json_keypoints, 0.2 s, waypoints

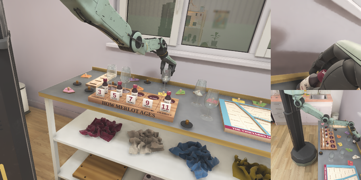R 836 314 80, 0 0 -100, 100 -4 0, 25, tips 20 33 148, 31 77 150, 8 77 150, -13 52 68. Base. Camera -35 -565 436, 53 76 -38, 84 -54 8
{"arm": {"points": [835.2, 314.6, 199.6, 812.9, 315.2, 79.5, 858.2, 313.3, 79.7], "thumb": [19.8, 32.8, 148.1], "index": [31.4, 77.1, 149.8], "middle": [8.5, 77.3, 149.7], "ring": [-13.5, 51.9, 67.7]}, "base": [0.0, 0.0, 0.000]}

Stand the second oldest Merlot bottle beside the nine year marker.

{"arm": {"points": [833.4, 315.7, 213.4, 818.5, 316.0, 93.4, 848.7, 314.7, 93.4], "thumb": [21.4, 49.3, 143.5], "index": [29.9, 68.6, 147.5], "middle": [8.1, 68.6, 146.7], "ring": [-13.5, 52.2, 67.7]}}
